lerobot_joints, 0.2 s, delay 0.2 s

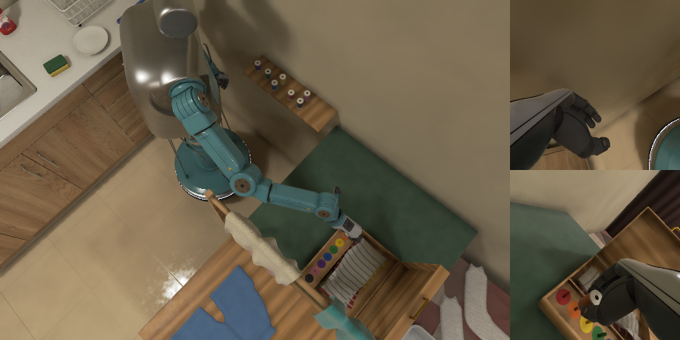R joints 32 49 4 53 24 -54 26, 487 -705 881, 4 -6 -100, 64 -76 7, 20, tips 15 28 125, 21 63 125, 4 62 125. L joints 2 34 -66 65 -11 -39 118, 163 293 513, -26 -21 -94, -72 -60 34, 30, tips 15 -24 124, 21 -69 125, 4 -69 125. Torso joints 346. Base. Camera 161 -876 2226, 4 35 -94, 97 -25 -6
{"right_j1.pos": 31.7, "right_j2.pos": 49.2, "right_j3.pos": 3.6, "right_j4.pos": 52.7, "right_j5.pos": 23.8, "right_j6.pos": -53.6, "right_j7.pos": 25.7, "right_grip.pos": 21, "right_thumb_x.pos": 15.1, "right_thumb_y.pos": 27.6, "right_thumb_z.pos": 124.5, "right_index_x.pos": 20.8, "right_index_y.pos": 62.7, "right_index_z.pos": 125.5, "right_middle_x.pos": 4.4, "right_middle_y.pos": 62.0, "right_middle_z.pos": 125.3, "left_j1.pos": 1.8, "left_j2.pos": 33.6, "left_j3.pos": -66.4, "left_j4.pos": 64.8, "left_j5.pos": -11.0, "left_j6.pos": -38.9, "left_j7.pos": 118.3, "left_grip.pos": 31, "left_thumb_x.pos": 15.1, "left_thumb_y.pos": -24.4, "left_thumb_z.pos": 124.1, "left_index_x.pos": 20.9, "left_index_y.pos": -69.3, "left_index_z.pos": 125.5, "left_middle_x.pos": 3.7, "left_middle_y.pos": -69.2, "left_middle_z.pos": 125.4, "t1.pos": 345.7, "forward.pos": 0.0, "left.pos": 0.0, "turn_left.pos": 0.0}

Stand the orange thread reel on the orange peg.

{"right_j1.pos": 32.4, "right_j2.pos": 48.3, "right_j3.pos": 3.1, "right_j4.pos": 50.1, "right_j5.pos": 23.2, "right_j6.pos": -51.4, "right_j7.pos": 25.2, "right_grip.pos": 5, "right_thumb_x.pos": 16.1, "right_thumb_y.pos": 37.6, "right_thumb_z.pos": 122.3, "right_index_x.pos": 20.3, "right_index_y.pos": 55.8, "right_index_z.pos": 123.5, "right_middle_x.pos": 3.8, "right_middle_y.pos": 59.3, "right_middle_z.pos": 124.4, "left_j1.pos": 1.8, "left_j2.pos": 33.6, "left_j3.pos": -66.4, "left_j4.pos": 64.8, "left_j5.pos": -11.0, "left_j6.pos": -38.9, "left_j7.pos": 118.3, "left_grip.pos": 31, "left_thumb_x.pos": 15.2, "left_thumb_y.pos": -24.2, "left_thumb_z.pos": 124.1, "left_index_x.pos": 20.9, "left_index_y.pos": -69.4, "left_index_z.pos": 125.5, "left_middle_x.pos": 3.7, "left_middle_y.pos": -69.2, "left_middle_z.pos": 125.4, "t1.pos": 345.7, "forward.pos": -0.1, "left.pos": -0.1, "turn_left.pos": 0.0}
